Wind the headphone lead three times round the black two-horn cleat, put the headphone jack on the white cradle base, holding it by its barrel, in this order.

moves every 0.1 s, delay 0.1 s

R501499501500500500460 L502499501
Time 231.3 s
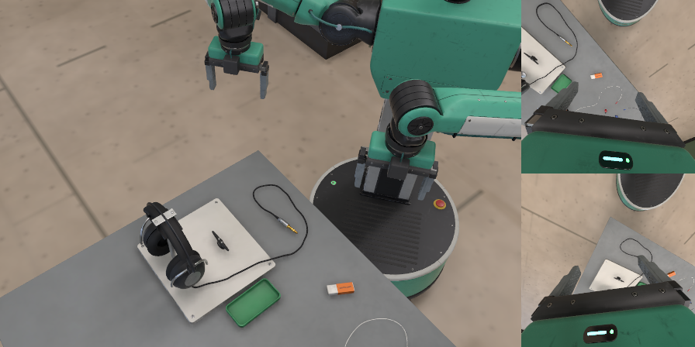C552 R486709473500600500596500473110e462671562 L561706400500600500596500473110e654665408

R504501496500508500460 L508496500
R509505489500521500460 L517491499
R515509482500534500460 L523488498
R518512476500545500463 L525488498
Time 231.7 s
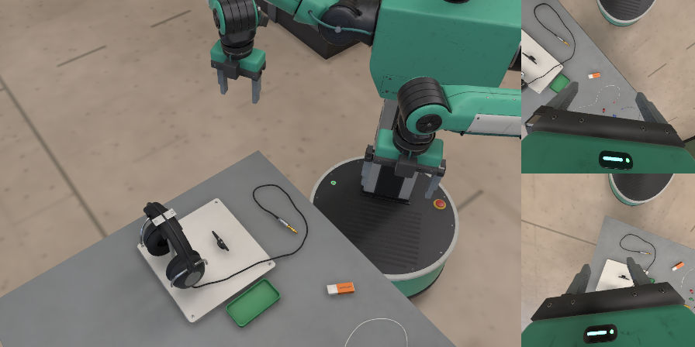C552 R488711470500600500588500453058e463666560 L565704400500600500596500473110e657664408

R518514473500551500500e519451469 L525488498
R517515474500552500500e521454465 L524488499
R517516476500552500500e521460463 L517491500
R516516477500552500500e523464462 L508495501
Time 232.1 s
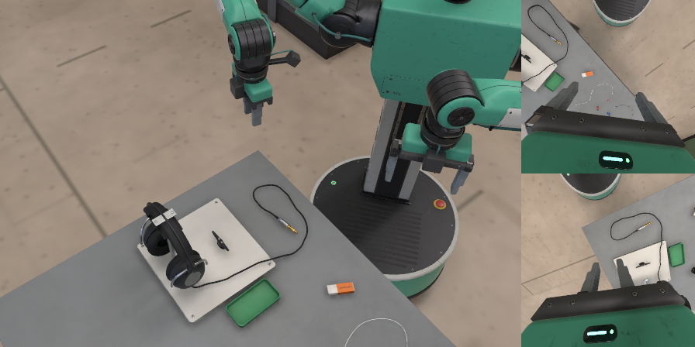C552 R495718458500600501532501405032e471646547 L575699398500600500596500473110e666662408

R515517477500552500500e518475462
R514517478500552501500e506492464
R514517480500552501500e494507468
R513518481499552501500e491512470
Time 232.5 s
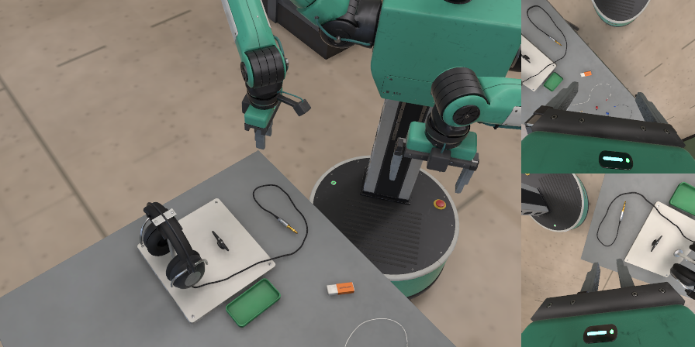C552 R502726448500600502455502411032e478635531 L576699398500600500596500473110e668662408

R512518483500552501500e493512471
R512518484500552501500e497509470
R512519485500552501500e497510471
R511520486500552501500e495514473
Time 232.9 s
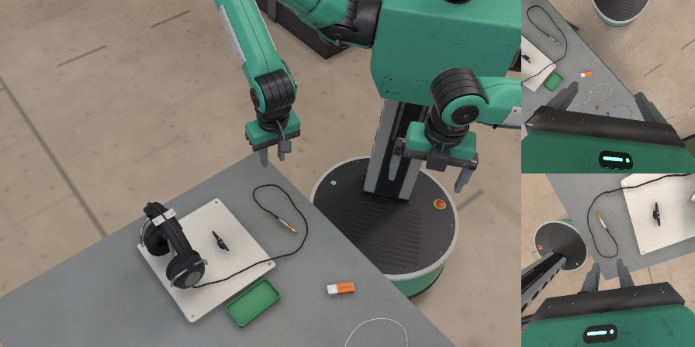C552 R506735440500600502405501469032e475639518 L576699399500600500596500473110e668662408

R509521487500551501500e494517475
R508521489501551501500e496515476
R508521490501552501500e497515477
R508521490501552502500e496517478
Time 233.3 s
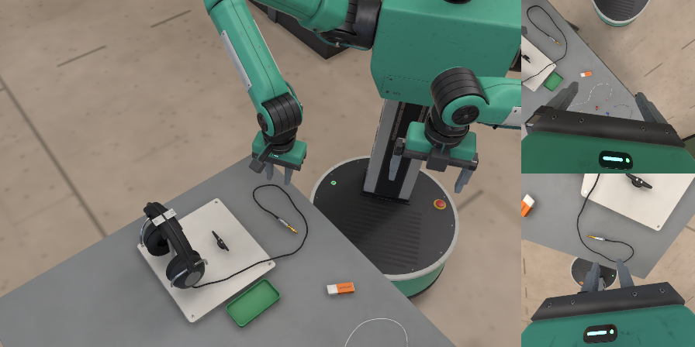C552 R510745434501600503411500545032e473645508 L576699398500600500596500473110e668662408

R507522492501552502500e498515479
R506522493501551502500e501510479
R505522494501551502500e502510480
R504523495501552502500e502511481
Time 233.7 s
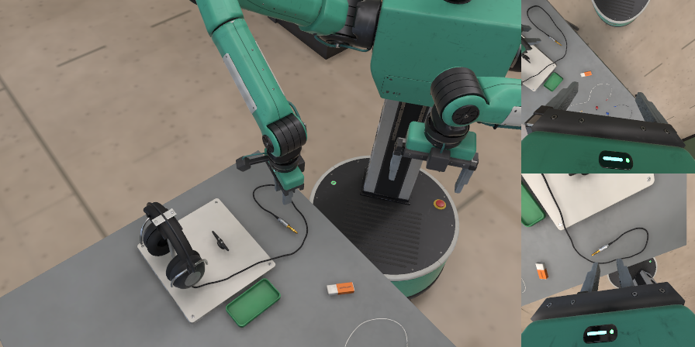C552 R513755430501600504469497595032e473651499 L576699398500600500596500473110e668662408

R504524497501552502500e506506480
R503525498501552502500e512499478
R503522499501546502500e513498479
R502517500501538502500e511499482
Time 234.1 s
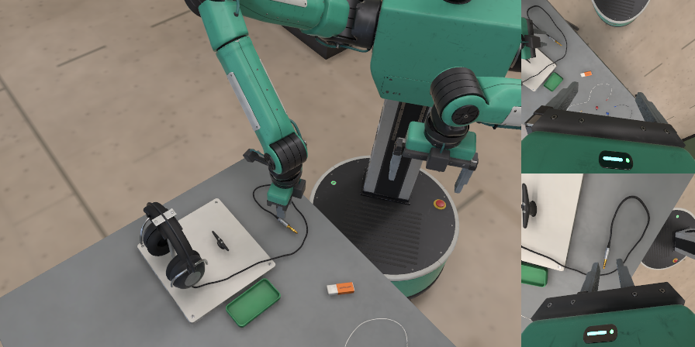C552 R513766428502600504545496589032e476653490 L576699399500600500596500473110e668662408

R501511501500524501500
R501504501500510500500
R501499501500502500500
hold
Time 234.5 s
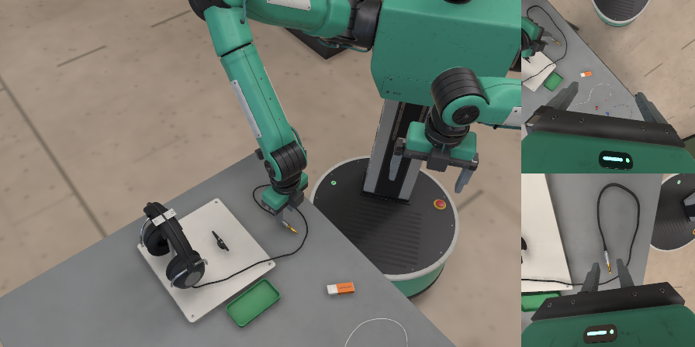C552 R514771428502600504570496572032e479652486 L576699398500600500596500473110e668662408

hold
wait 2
R502498501 L503499501
hold
hold
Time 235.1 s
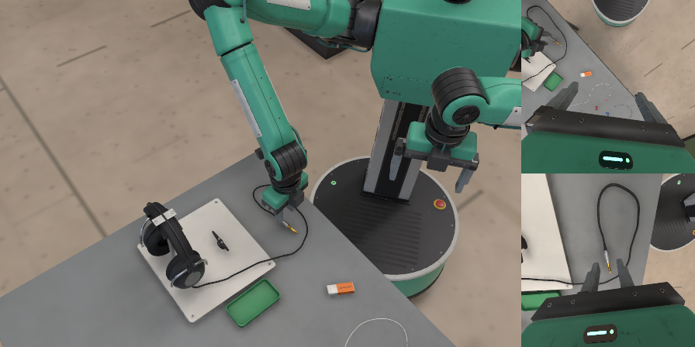C552 R514770428502600504569496572032e479652486 L576699398500600500596500473110e668662408

hold
R501500501500500500496
R501505501499500501500e495510498
R501511501498499501500e491517497
R501515501e494515494
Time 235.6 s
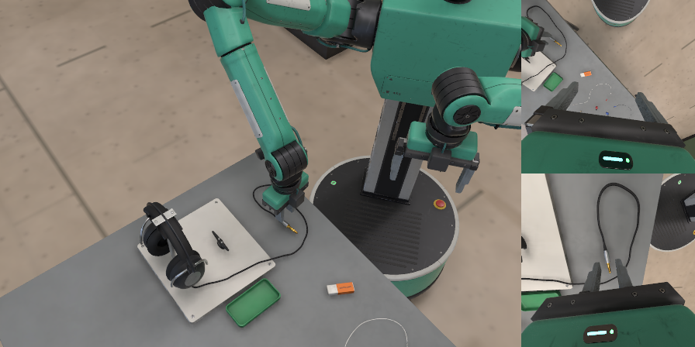C552 R514771428501600503569497572028e478653486 L577699399500600500596500473110e668662408

R501516501498498501500e500512490 L501499501
R501514501e502508491
R501511501
R501509501499499500500
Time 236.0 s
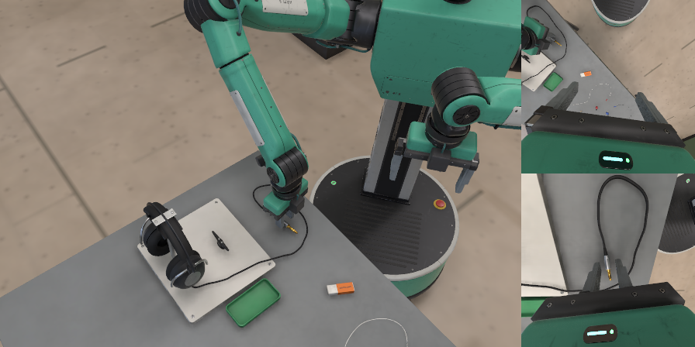C552 R514778428500600501567499574028e477658483 L576699398500600500596500473110e668662408

R501507501499499500472
R501503501
hold
hold
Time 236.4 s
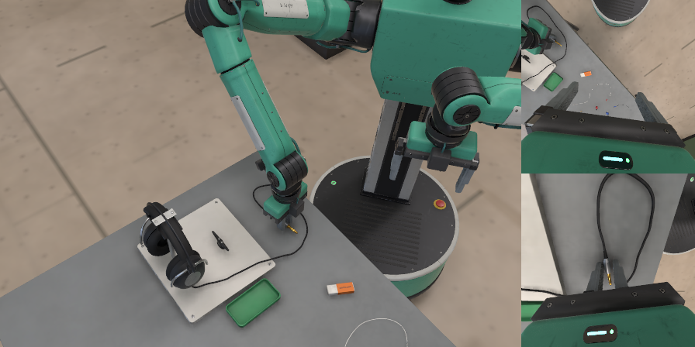C552 R514781428500600500567500575011e477659482 L576699399500600500596500473110e668662408

hold
hold
R492484500499495500500
R480469497498490501500
R460466491494490501500
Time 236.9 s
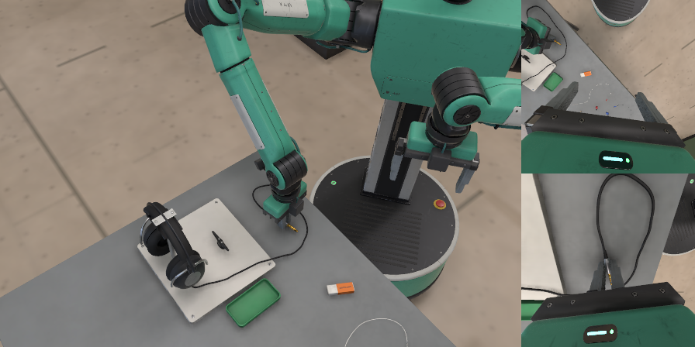C552 R512779428500600500564500577011e476658484 L577699398500600500596500473110e668662408

R442473486489493502500e474507545
R433484483486496503500
R430493480484498505500
R429502475479500509500
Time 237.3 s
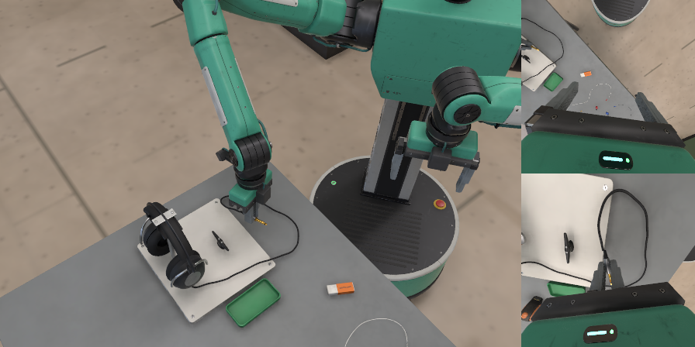C552 R489768423499599485555513582011e466660503 L576699399500600500596500473110e668662408

R436509469476501513500e491517508
R467513457482499514500e503511474
R504514445490495512500e517505443
R535509441498489508500e528500432
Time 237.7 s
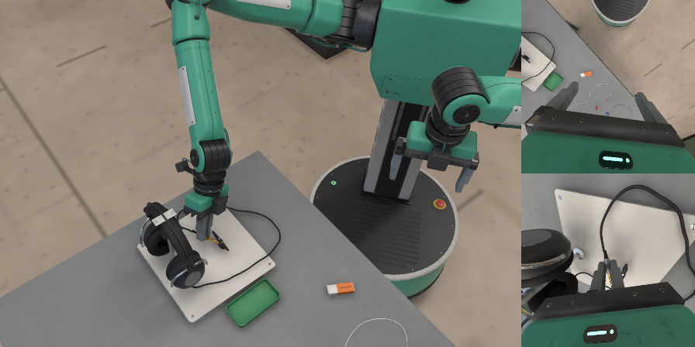C552 R464771409484589458550544575011e463666506 L576699399500600500596500473110e668662408

R551504447504482504500
R554499461507476499500e519510459
R551498473509471496500e504524478
R551498481508467495500e501527482
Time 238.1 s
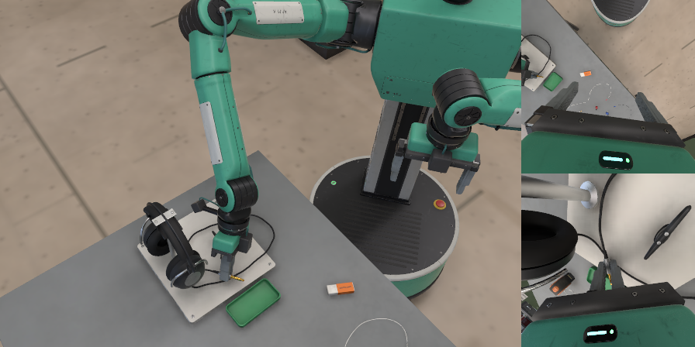C552 R482774386489590458526544586011e473667482 L577699398500600500596500473110e668662408

R559500490501461494500e504515485
R568500500495455495500e506506488
R568499515493453499500e503503495
R562500530494452503500e501502498
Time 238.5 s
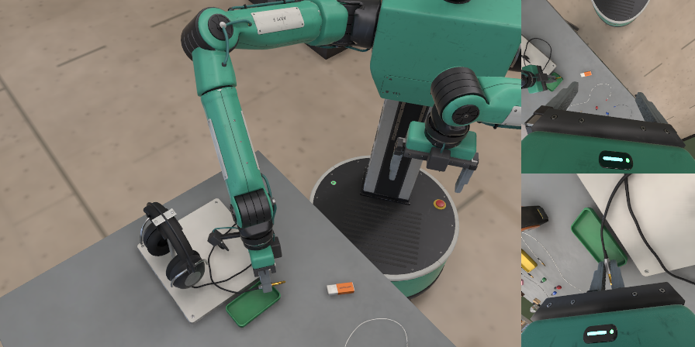C552 R506774381517591463476540589011e474673477 L576699398500600500596500473110e668662408

R551501541500452508500e502501497
R538502548507452513500e505499493
R525503554510452515500e507497492
R514502557511453514500e507494494
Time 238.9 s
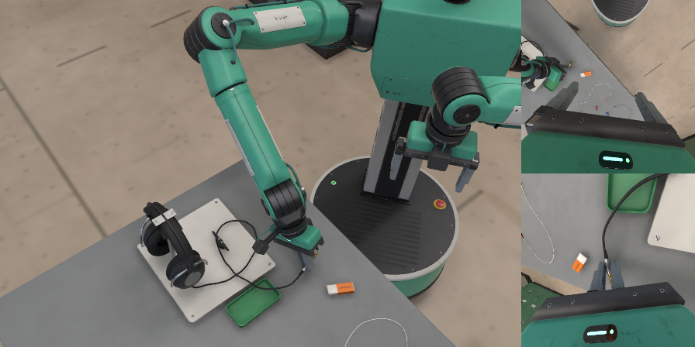C552 R528775396528594482420533550011e476672475 L576699399500600500596500473110e668662408

R501500559512453513500e505494497
R489499560513453512500e502494501
R475499558513453508500e495498508
R463498555512452504500e487501518
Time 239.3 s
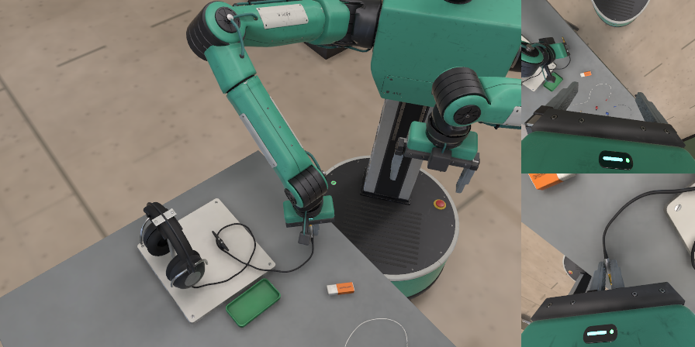C552 R529776421510599512401512487011e477668476 L577699399500600500596500473110e668662408

R451498550508454501500e477502534
R440499544504455500500e471504547
R433500537501456499500e474502552
R431500531500456499500
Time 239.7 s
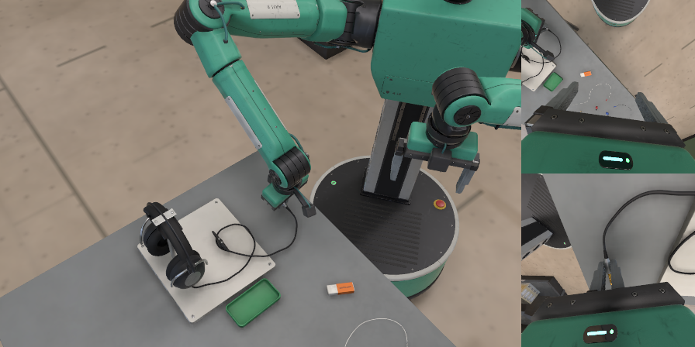C552 R508775442493597525432514428011e467669491 L577699398500600500596500473110e668662408

R430499525499454499500
R431499520498452498500
R435500511498452497500
R440500502497451498500
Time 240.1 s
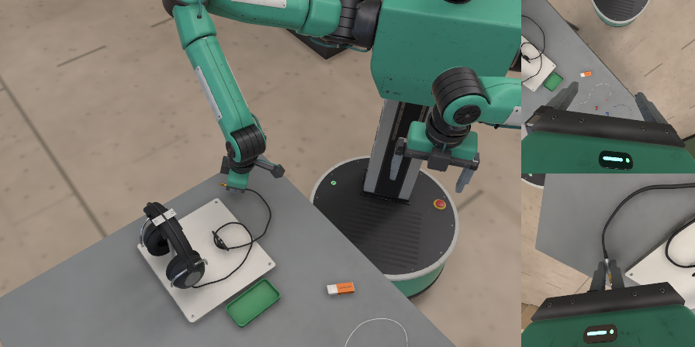C552 R478775453483598514495513401011e457674520 L576699399500600500596500473110e668662408

R449499492496450500500e494525538
R458499484495450502500e496522527
R466498479495450504500
R472497475495450506500
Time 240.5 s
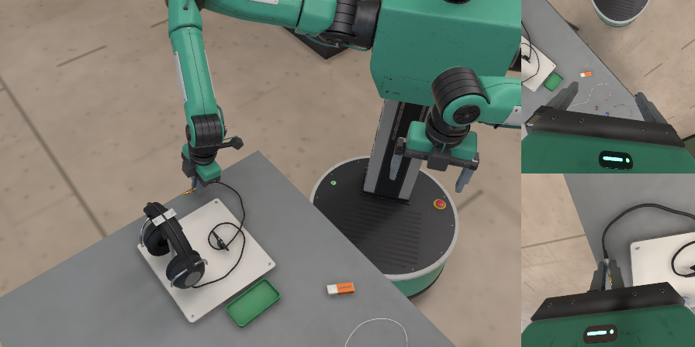C552 R455776450481598495564508424011e454685538 L576699399500600500596500473110e668662408

R479497468494451510500
R487497461494453514500
R502496451496456520500e504478458
R519496443496460523500e510469440
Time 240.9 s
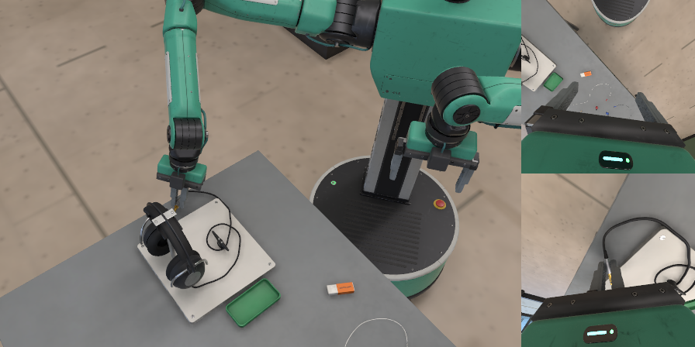C552 R445775437480594474598517485011e454683536 L576699399500600500596500473110e668662408

R533497442497469519500e517467429
R540498444498478513500e521475430
R544499444498484507500e528478429
R546498443497488503500e531486433
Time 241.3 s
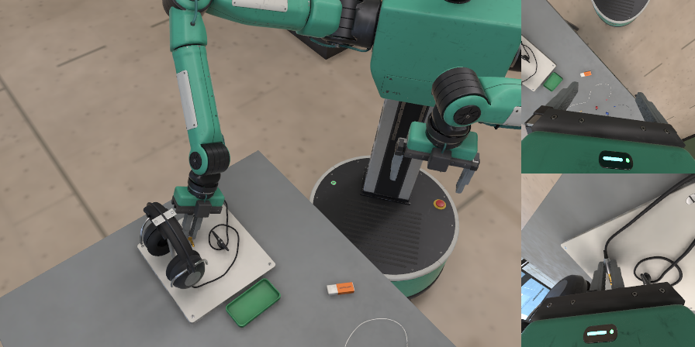C552 R457774411471586459585543529011e460671508 L577699398500600500596500473110e668662408

R550497444497495497500e529495442
R554497448499502489500e523507453
R561496459502505483500e518512463
R568496472504505479500e515513471
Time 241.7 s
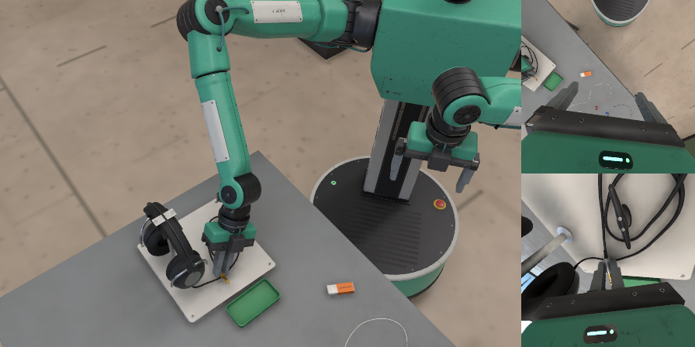C552 R478774386478586455585540535011e472668482 L577699398500600500596500473110e668662408

R573495492505502478500e507512484
R574497514506499478500
R562499539511496486500
R548501559517494496500
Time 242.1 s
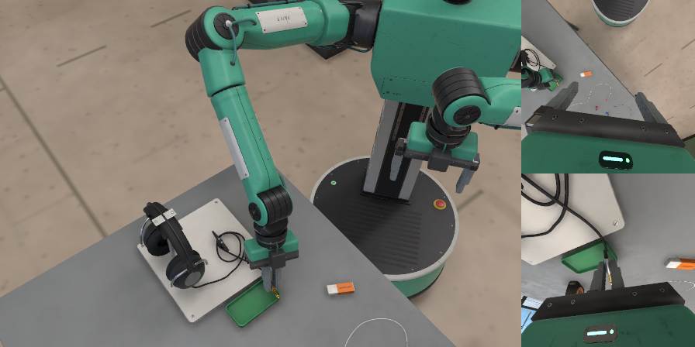C552 R509773381505592462594509534011e476671475 L577699398500600500596500473110e668662408

R533504565521491505500
R520507563523488510500e508495492
R513509551518489509500e501507494
R509509537510491506500e498509497
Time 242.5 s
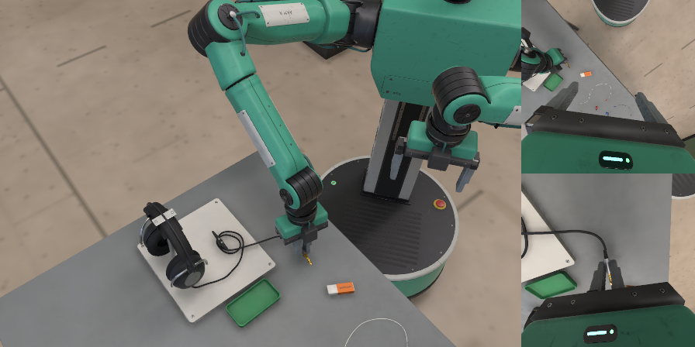C552 R525775407505599490589500546011e478667475 L577699399500600500596500473110e668662408

R507510524504493503500
R506510515502494501500
R505507508501496500500
hold
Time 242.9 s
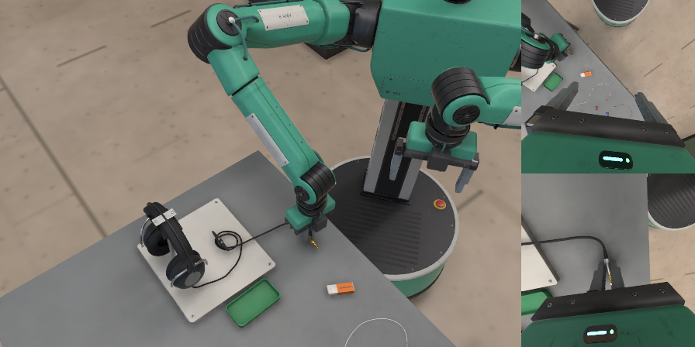C552 R528780418500600500583500556011e478669473 L576699399500600500596500473110e668662408

hold
R500499501
hold
hold
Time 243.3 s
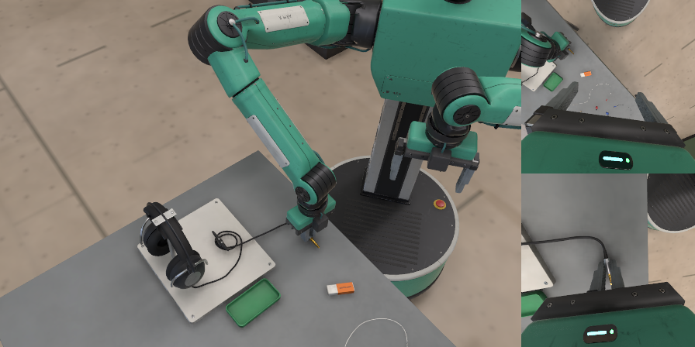C552 R528781418500600500582500557011e478670473 L576699399500600500596500473110e668662408

R501499501500500500519
hold
hold
hold
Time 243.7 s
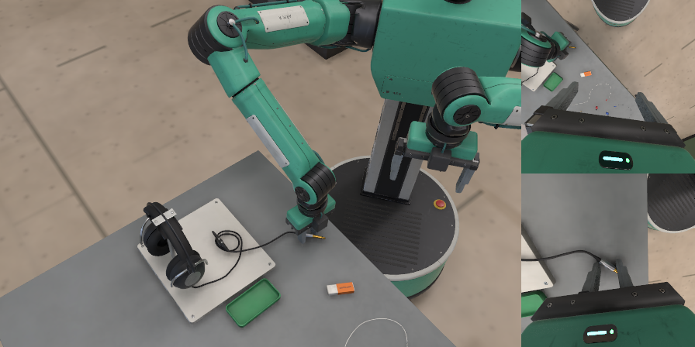C552 R528781419500600500582500557030e478670473 L576699399500600500596500473110e668662408

R501494500500503500500
R501483500500511500500
R501477501500523500500
R501482501500540501500
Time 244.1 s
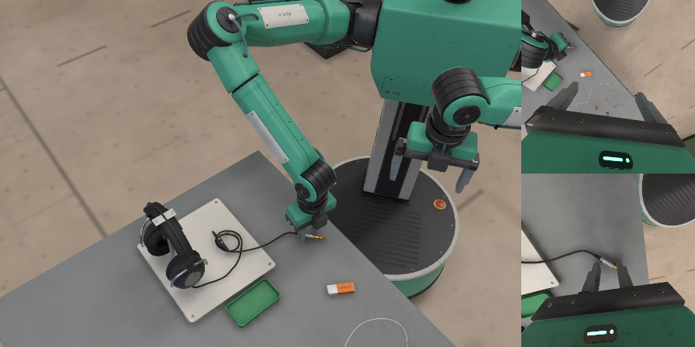C552 R528777418500600500588500547030e478668474 L576699398500600500596500473110e668662408

R501490501500552501500
R501494500500555500500e506492498
R501495500500557500500e498503501
R500496501500557501500e499503500
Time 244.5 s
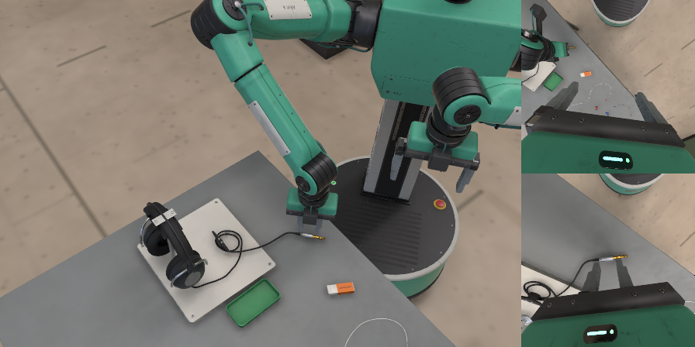C552 R528772418500600500596500472030e480662476 L577699398500600500596500473110e668662408

R500497501500557500500e502499499
R501497500500556500500e499503499
R501497500500556500500
R501497500500556500500e501499499
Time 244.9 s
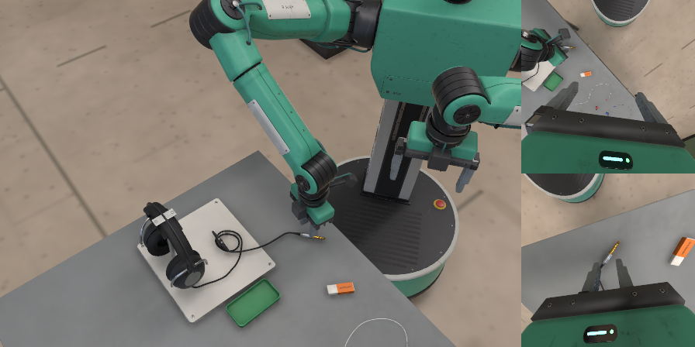C552 R528771418500600500541500409030e479662476 L577699399500600500596500473110e668662408

R501497500500556501500e499504499
R501498501500556501500
R501498501500556500500e499503499
R501497500500557500500e497504500
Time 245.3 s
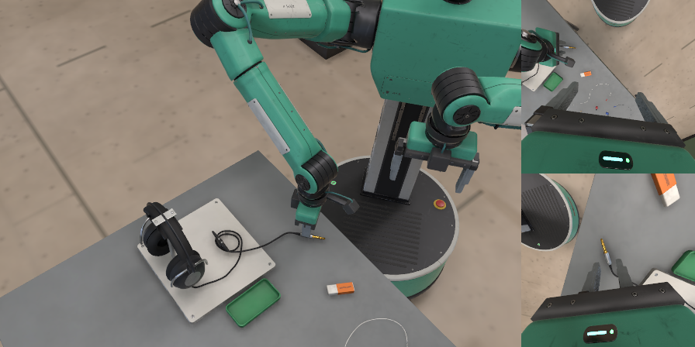C552 R528771418500600500458500409030e480661476 L576699399500600500596500473110e668662408

R500498501500557500500
R500498501500556501500e500502499
R502498500500556501500e498505499
R501499500500557500500
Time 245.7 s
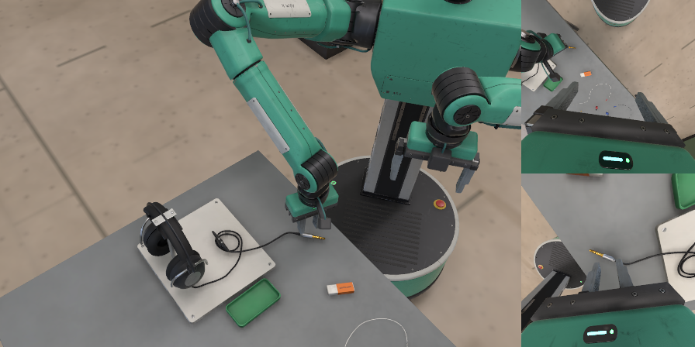C552 R528770418500600500404500474030e480661477 L577699399500600500596500473110e668662408

R500498500500556500500e500501499
R501498501500556500500e499503499
R501499501500556500500e499503499
R501499500501557501500e499504498
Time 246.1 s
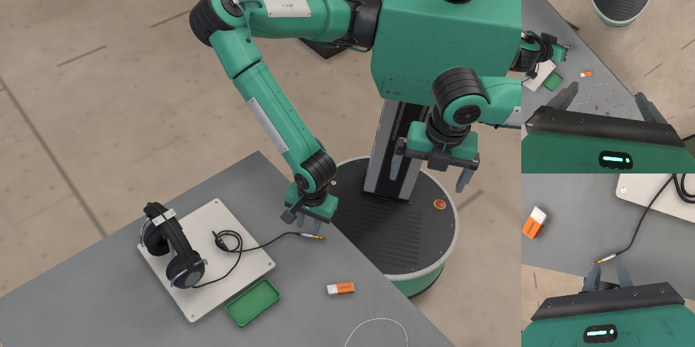C552 R528770418500600500417500556030e479661477 L576699399500600500596500473110e668662408

R501499501501557501500
R501499501500557501500e500503498
R501498500500552501500e497505500
R500499501500544500500
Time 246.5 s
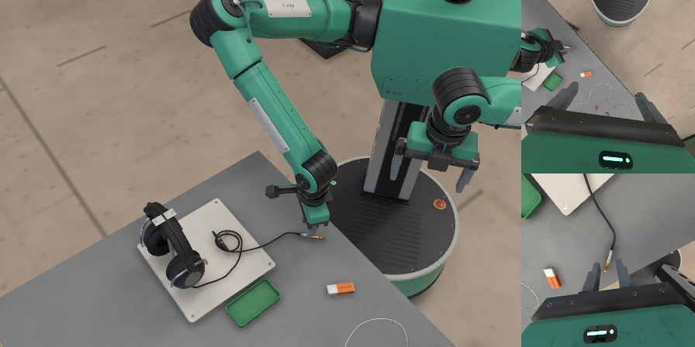C552 R528770418500600500488500599030e480661477 L577699398500600500596500473110e668662408

R500499500500531500500
R501499501500516500500
hold
hold
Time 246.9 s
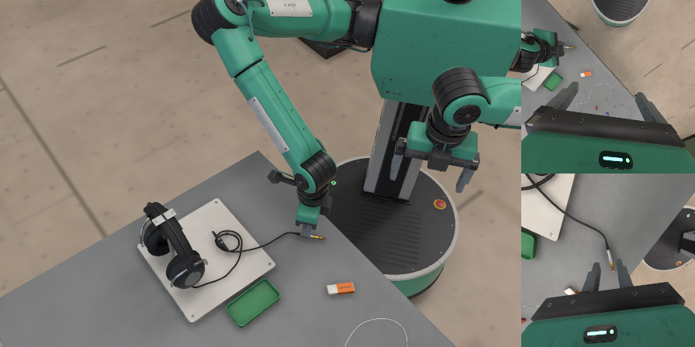C552 R528770418500600500527500596030e481660477 L577699399500600500596500473110e668662408

R502505502500502500497
R502512503500504500500
R502516503500503500500e501510491
R502516502500502500500e500512491
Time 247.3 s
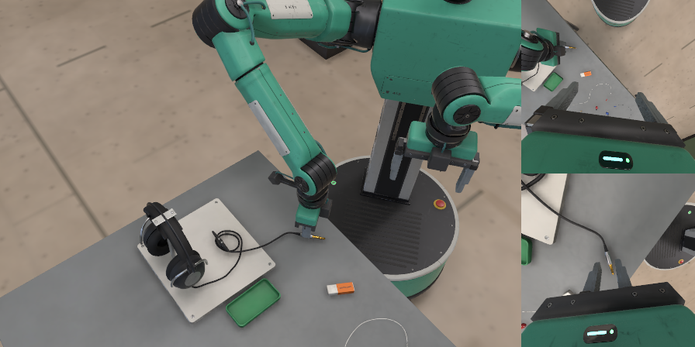C552 R528774418500600500530500595027e481660475 L577699399500600500596500473110e668662408

R501514502e501510492
R501511501e501508494
R501508501e501508495
R501507501500500500473e500509495
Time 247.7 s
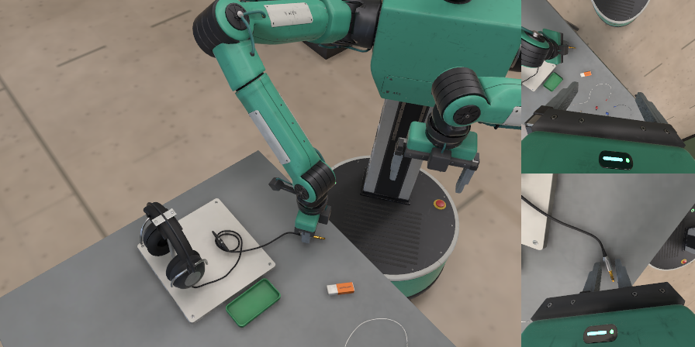C552 R528780419500600500531500595027e481664472 L576699398500600500596500473110e668662408

hold
hold
hold
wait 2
R500491509500488500500
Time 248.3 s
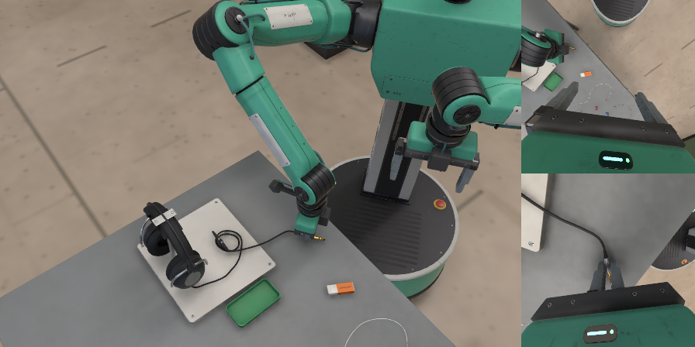C552 R528781419500600500531500595011e481666472 L577699399500600500596500473110e668662408

R499483518500474500500
R497485523502462498500
R495492525506454496500e481512518
R492497524508450494500
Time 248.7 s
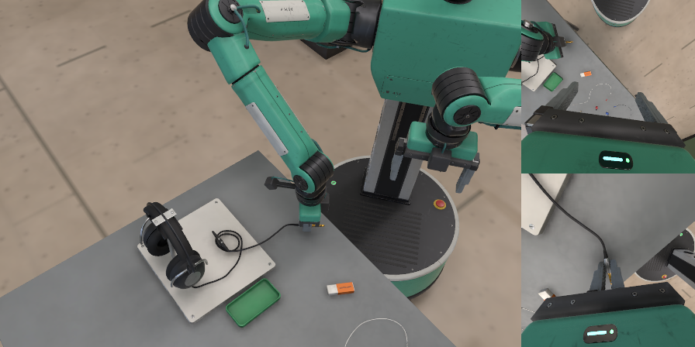C552 R527777425501600502496498600011e477664478 L577699399500600500596500473110e668662408

R490498522507450492500
R486498524506449492500e483514519
R480499529504448493500e487506520
R472499531503448494500e489498523
